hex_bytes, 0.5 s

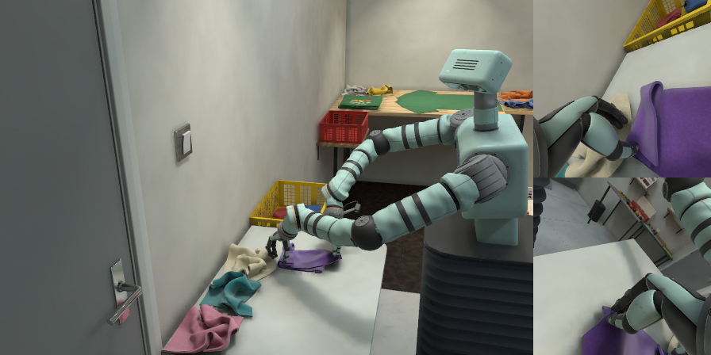R 199 838 1464, -1 100 -3, -18 -3 -98, 0, tips 12 25 104, 17 37 104, 6 38 105. L 14 856 1484, 3 100 -2, 72 -3 -69, 32, tips 13 -17 104, 18 -61 105, 3 -62 105. Base. Camera 997, -1 36 93, 100 3 0

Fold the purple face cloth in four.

81576C6F67FE802818FEE8008008008008008008008008007948A16308047FC8379A8800800800800800800800800800800800800
